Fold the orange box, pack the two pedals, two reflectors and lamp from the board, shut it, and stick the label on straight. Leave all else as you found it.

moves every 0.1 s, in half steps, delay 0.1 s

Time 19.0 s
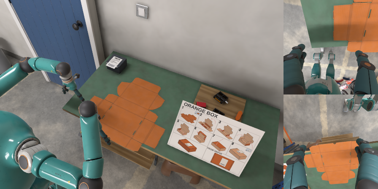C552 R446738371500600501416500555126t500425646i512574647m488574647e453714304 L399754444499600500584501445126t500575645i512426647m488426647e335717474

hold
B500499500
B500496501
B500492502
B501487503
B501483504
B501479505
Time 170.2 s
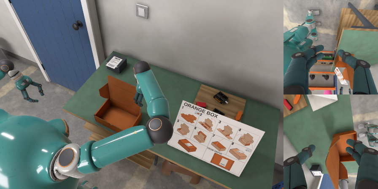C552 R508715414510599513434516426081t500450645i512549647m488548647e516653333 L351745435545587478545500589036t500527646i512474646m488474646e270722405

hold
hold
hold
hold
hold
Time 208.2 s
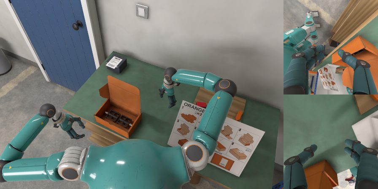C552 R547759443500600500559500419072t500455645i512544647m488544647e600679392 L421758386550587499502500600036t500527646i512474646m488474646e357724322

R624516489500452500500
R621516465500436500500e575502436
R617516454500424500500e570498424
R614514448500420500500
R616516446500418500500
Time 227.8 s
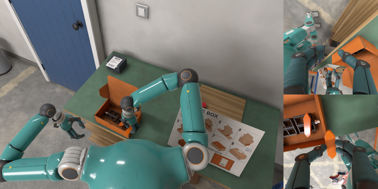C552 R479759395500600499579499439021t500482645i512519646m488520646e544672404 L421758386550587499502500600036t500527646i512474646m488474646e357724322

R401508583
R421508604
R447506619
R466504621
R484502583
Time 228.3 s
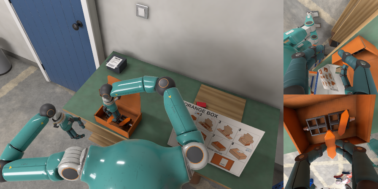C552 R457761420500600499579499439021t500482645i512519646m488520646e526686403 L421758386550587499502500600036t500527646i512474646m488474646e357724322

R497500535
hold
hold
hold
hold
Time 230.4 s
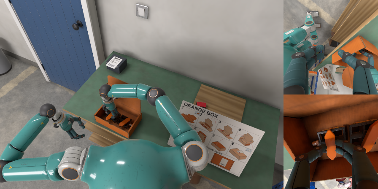C552 R454779429500600500579500439021t500481645i512518646m488520645e520699401 L421758386550587499502500600036t500527646i512474646m488474646e357724322

Rt500499500i500502500m500502500
Rt500498500i500503500m500503500
Rt500496499i500504499m500504499
hold
Rt500496500i500504500m500502500
Rm500500501
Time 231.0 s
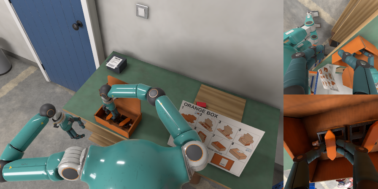C552 R454780429500600500579500439030t500477645i512523646m488524645e520699401 L421758386550587499502500600036t500527646i512474646m488474646e357724322

Rt500498501m500500501
Rm500500501
R502472498t500499500
R505422495
R520400478
R543418448m500501500
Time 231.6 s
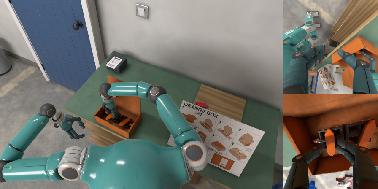C552 R455769428499600500579501439034t500474645i512525647m488525646e525690403 L421758386550587499502500600036t500527646i512474646m488474646e357724322

R565446428e576422511
R579466415500502498500e581430506
R588484411500504498500
R595498413498504500500
R600502418498506500500
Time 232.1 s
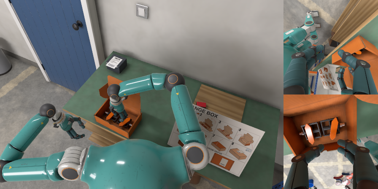C552 R474758407500600501578501437034t500474645i512525647m488526647e547673404 L421758386550587499502500600036t500527646i512474646m488474646e357724322

R602508420498506498500
R606512429498508498500
R614510450498512498500e593478483
R613506485498516498500
R603504534498522498500
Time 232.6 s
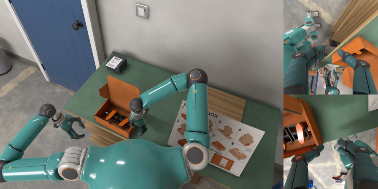C552 R503760390500600501572501431035t500474645i512525647m488526647e571667400 L421758386550587499502500600036t500527646i512474646m488474646e357724322

R592502573498526498500
R585498595500528500500
R578498601500528500500e568510472
R576498601500528498500e549510478
R576496603500526498500e539512482
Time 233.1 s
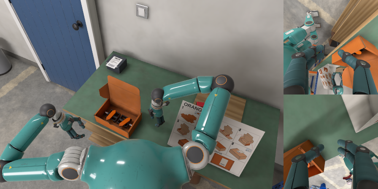C552 R526760411499600500554500416035t500474645i512525647m488526647e593670393 L421758386550587499502500600036t500527646i512474646m488474646e357724322

R576498605502524498500e528514488
R573502606502522500500e518518496
R569502606502516500500
R567506609500510500500
R565510609
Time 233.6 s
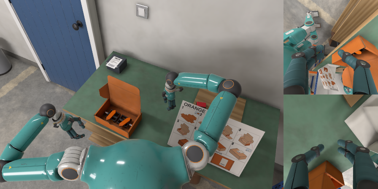C552 R546760439500600500536500407035t500474645i512525647m488526647e597676393 L421758386550587499502500600036t500527646i512474646m488474646e357723322

R569508606502504500500
R578508594502510500500
R594508569502518500500
R609508525502528498500
R620508486502538498500e556496462
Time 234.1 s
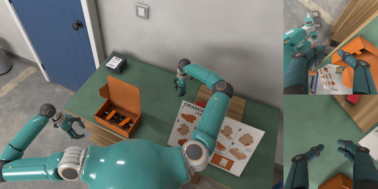C552 R569762463499600499526499403035t500474645i512525647m488526647e597684395 L421758386550587499502500600036t500527646i512474646m488474646e357723322

R621508463502542500500e567486448
R619506453502542500500
R619504451502542500500
R599506457500536500500
R554504477
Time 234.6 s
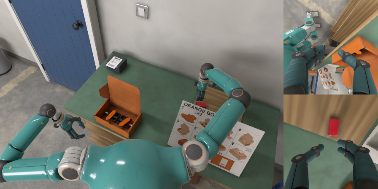C552 R601764452500600501488501401035t500474645i512525647m488526647e614682380 L421758386550587499502500600036t500527646i512474646m488474646e357724322

R513502493500506498500
R498500500
hold
R502510500t500493500i500507500m500507500
R502534502500502500500t500492500i500508500
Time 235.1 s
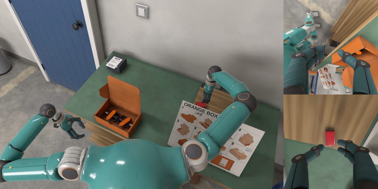C552 R605764450500600501483501402035t500474645i512525647m488526647e615683380 L421758386550587499502500600036t500527646i512474646m488474646e357724322

R503556504
R501564504
R500558502
R500542500500500500500
R500528498
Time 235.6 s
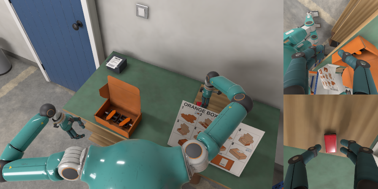C552 R605778450500600500482500402050t500466645i512533647m488533647e613689383 L421758386550587499502500600036t500527646i512474646m488474646e357724322

R500522500
R500520500
hold
hold
hold
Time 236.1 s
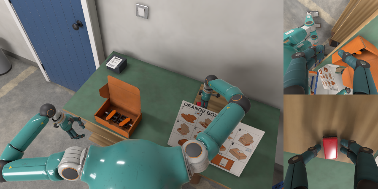C552 R605783451500600500482500402050t500466645i512533647m488533647e613691384 L421758386550587499502500600036t500527646i512474646m488474646e357724322

hold
hold
R500500498
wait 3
Rt500505500i500495500m500495500
hold
Ri500495500m500495500
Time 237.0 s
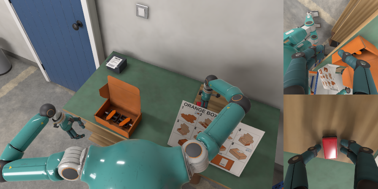C552 R605783450500600500482500402046t500468645i512531647m488531647e613691384 L421758386550587499502500600036t500527646i512474646m488474646e357724322

Rt500505500i500495500m500495500
Rt500505500i500495500m500495500
Rt500505500i500495500m500495500
Rt500499500i500495500m500499500
Rt500505499i500496499m500496499
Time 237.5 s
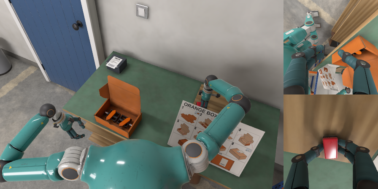C552 R605783450500600500482500402035t500473646i512525647m488525647e613691384 L421758386550587499502500600036t500527646i512474646m488474646e357724322

Rt500511497i500492498m500492498
Rt500518494i500489496m500488496
R500492500
R500470500t500517494i500487496m500487496
R486446503500502500500e500468492
R450432506500504500500e490458500
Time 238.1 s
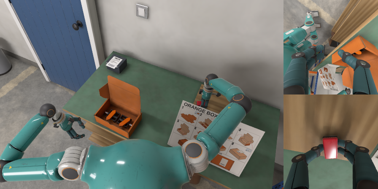C552 R604777450500600500481500402032t500475645i512524646m488524646e613688383 L421758386550587499502500600036t500527646i512474646m488474646e357724322

R414436509500506500500e478462513
R389454508500510500500e468468523
R378476502498512500500
R374486495498512500500
R375486487500512500500
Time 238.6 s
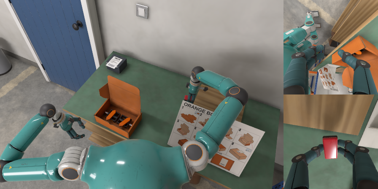C552 R575766452500600500473500404032t500475645i512524646m488524646e605680389 L421758386550587499502500600036t500527646i512474646m488474646e357724322

R376492474500512500500
R378494464500512500500
R384494452500514500500e455476521
R392494438500512500500e460472516
R403492424500510502500e466472511
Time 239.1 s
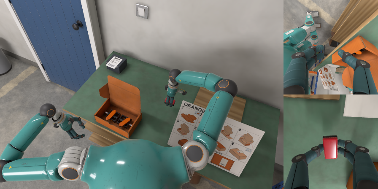C552 R543764441501600500462501408032t500475645i512524646m488524646e593675395 L421758386550587499502500600036t500527646i512474646m488474646e357723322

R416492409500508500500
R429486400500506500500
R437488390498506500500
R442484387e477466497
R446484386500504502500e467462497
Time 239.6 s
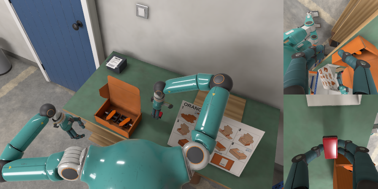C552 R524761413500600500457501410032t500475645i512524646m488524646e586666395 L421758386550587499502500600036t500527646i512474646m488474646e357723322

R447486388
R440486394498504500500
R423490412498504500500
R407494445498504500500
R393502497498504500500e392506520
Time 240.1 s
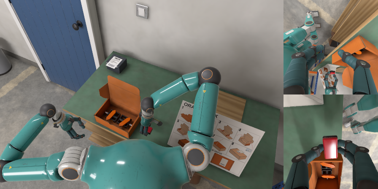C552 R505758389500600500454501411032t500475645i512524646m488524646e567660398 L421758386550587499502500600036t500527646i512474646m488474646e357724322

R390510543500504500500
R396512568500504500500
R404512581
R412510591500502502500
R420508598500502502500
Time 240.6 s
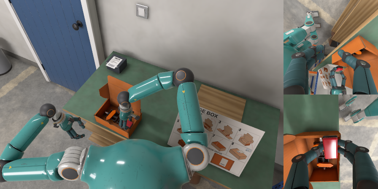C552 R478761406501600500451500413032t500475645i512524646m488524646e544670403 L421758386550587499502500600036t500527646i512474646m488474646e357723322

R430506606
R447504592
R474502552
hold
hold
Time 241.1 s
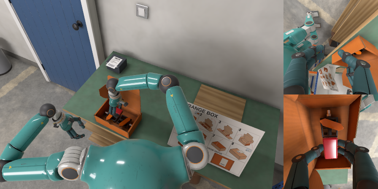C552 R466762424500600499451500413032t500475645i512524646m488524646e534679404 L421758386550587499502500600036t500527646i512474646m488474646e357723322

R502498502502502502500
hold
hold
R500526502
R499550504
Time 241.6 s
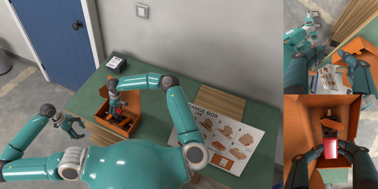C552 R467763424500600501450500413032t500475645i512524646m488524646e534680404 L421758386550587499502500600036t500527646i512474646m488474646e357724322

R498562502
R498556502
R500548500
R500536500
R500520500
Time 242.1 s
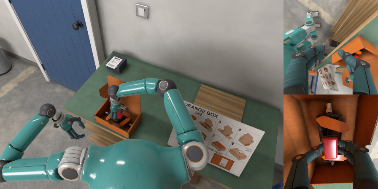C552 R466777425500600500450500413032t500475645i512523646m488524646e532688405 L421758386550587499502500600036t500527646i512474646m488474646e357724322

hold
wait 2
Rt500508498i500494499m500494499
Rt500499500i500499500m500499500
Rt500498500i500501500m500501500
Rt500498500i500503500m500503500
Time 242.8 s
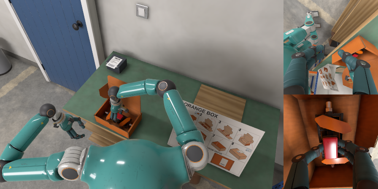C552 R466778425500600500450500413034t500473645i512524647m488525647e532689405 L421758386550587499502500600036t500527646i512474646m488474646e357724322

Rt500497500i500504500m500504500
Rt500496500i500506500m500505500
Rm500504500
hold
hold
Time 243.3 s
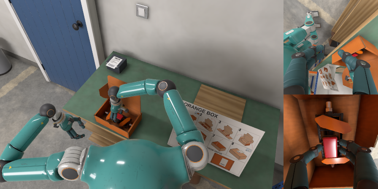C552 R466778425500600500450500413044t500469645i512530647m488530647e532689405 L421758386550587499502500600036t500527646i512474646m488474646e357724322

Rm500501500
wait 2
R500474498
R501424496500498500500
R501396477504494499500
R503402446511488502500
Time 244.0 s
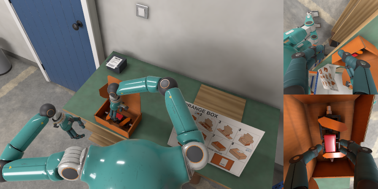C552 R467765423500600502452501412045t500468645i512531647m488531647e534680404 L421758386550587499502500600036t500527646i512474646m488474646e357724322

R514422418515484503500
R531438404517480503500e533406471
R547452401516476501500
R562462402514474499500
R570468404514476499500
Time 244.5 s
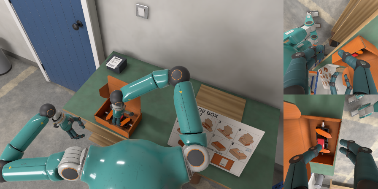C552 R476749398496599517469515406045t500468645i512531647m488531647e544657396 L421758386550587499502500600036t500527646i512474646m488474646e357724322

R573468406514476499500
R557476427510480500500
R527490464504490499500
hold
hold
